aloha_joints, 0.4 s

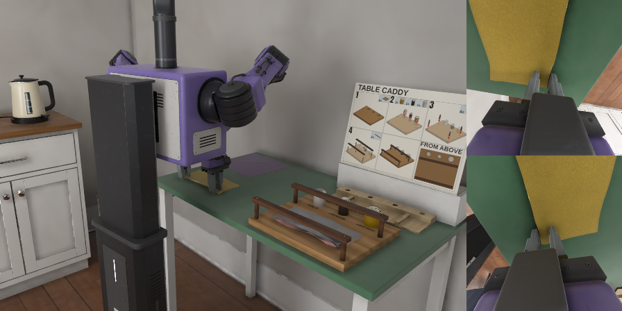R joints 112 -12 46 109 -70 -46 39, 305 48 14, 3 0 -100, 99 -13 3, 23. L joints 117 56 24 133 -98 -57 -4, 328 245 13, 4 0 -100, -99 13 -4, 21. Torso joints 778. Base. Camera -708 -903 567, 73 62 -29, 65 -76 1
[2.038, 0.979, 0.427, 2.328, -1.714, -0.994, -0.074, 0.23, 1.952, -0.208, 0.810, 1.909, -1.230, -0.803, 0.686, 0.24, 0.778, 0.000, 0.000, 0.000]

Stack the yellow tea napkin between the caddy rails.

[2.027, 0.962, 0.441, 2.302, -1.692, -0.980, -0.093, 0.13, 1.941, -0.198, 0.804, 1.890, -1.219, -0.807, 0.656, 0.14, 0.778, 0.000, 0.000, 0.000]
